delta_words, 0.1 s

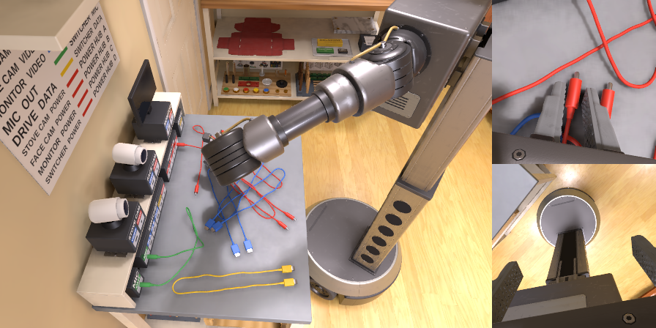R 343 412 1037, 0 100 0, 60 0 80, 110. L -141 909 749, -49 76 44, 67 0 74, 19. Base. Camera 924, -1 78 63, 100 1 0

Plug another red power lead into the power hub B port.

R right 0 L near 1 close 19 B500500500
